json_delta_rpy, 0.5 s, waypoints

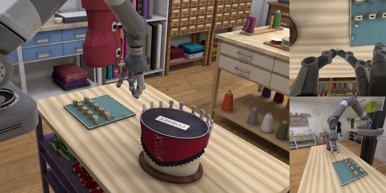R 662 63 937, 1 -2 -100, 25 97 -2, 2, tips 0 -15 175, 30 108 171, 0 10 178, -30 102 174. Base. Camera -201 -898 1520, 63 65 -42, 73 -68 4

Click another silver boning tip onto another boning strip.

{"arm": {"position": {"x": -25.2, "y": -102.0, "z": 50.3}, "rotation": {"roll": -1.0, "pitch": 0.5, "yaw": -11.5}, "grip": 0.00, "thumb": {"thumb_x": 0.0, "thumb_y": 16.5, "thumb_z": -7.7}, "index": {"index_x": 0.0, "index_y": 0.1, "index_z": 0.2}, "middle": {"middle_x": 0.0, "middle_y": -24.1, "middle_z": -12.3}, "ring": {"ring_x": 0.0, "ring_y": 5.4, "ring_z": -3.8}}}
